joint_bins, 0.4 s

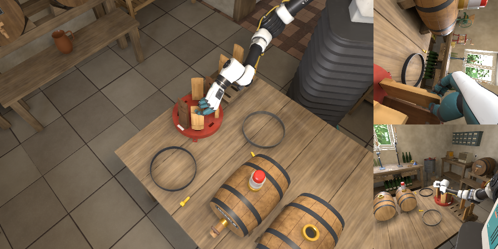R joints 9 43 69 5 -31 -20, 485 -675 963, 15 -77 -62, 98 19 0, 8, tips 14 36 124, 24 59 125, 6 59 125, -10 43 56, -22 42 51. Torso joints 454. Base. Camera 1128 -551 1909, -50 -14 -85, -20 98 -5

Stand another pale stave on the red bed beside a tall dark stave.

130 125 122 125 132 128 0 128 128 128 128 128 128 128 128 128 128 128 128 128 128 128 128 128 128 128
